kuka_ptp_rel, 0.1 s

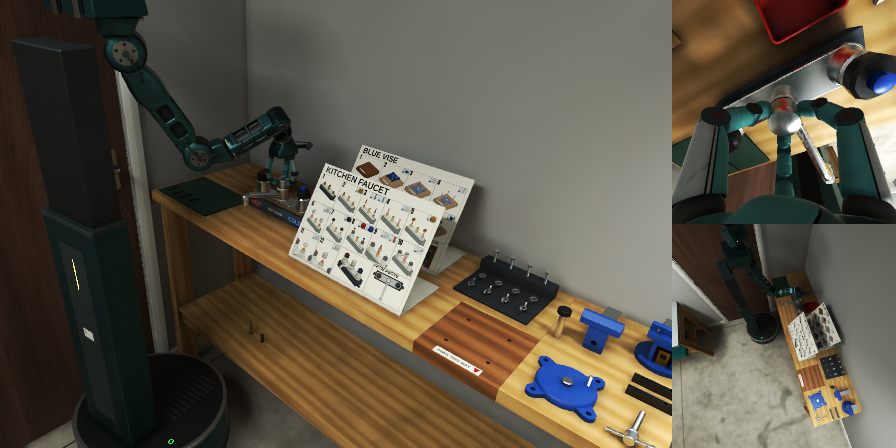R joints 38 23 96 35 -96 129, 468 -226 131, 0 0 -100, -91 -40 0, 35, tips 0 -25 151, 23 13 151, -22 13 152. Torso joints 832. Base. Camera -792 -1238 791, 76 47 -45, 55 -83 5

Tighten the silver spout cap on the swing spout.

PTP_REL {A1 -1.64, A2 -1.41, A3 2.19, A4 -7.37, A5 3.83, A6 11.11}
GRIP(19.7)
